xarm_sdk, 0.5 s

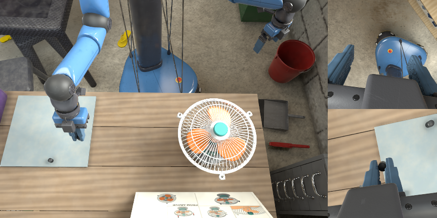R 510 -456 115, 32 -14 -94, -38 -93 1, 14. L 388 360 102, 0 0 -100, 23 -97 0, 94. Base. Camera 826 -278 918, -35 15 -92, 36 93 2
right.set_servo_cartesian([510.4, -456.1, 115.2, 179.6, -20.2, -21.9])
right.set_gripper_position(127)
left.set_servo_cartesian([387.9, 359.6, 101.9, -179.9, 0.0, 13.6])
left.set_gripper_position(850)
base.move(0.0, 0.0, 0.0)

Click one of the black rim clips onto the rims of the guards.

right.set_servo_cartesian([533.3, -338.9, 155.7, 179.8, -20.0, 4.4])
right.set_gripper_position(0)
left.set_servo_cartesian([387.8, 359.8, 101.9, -180.0, 0.0, 13.6])
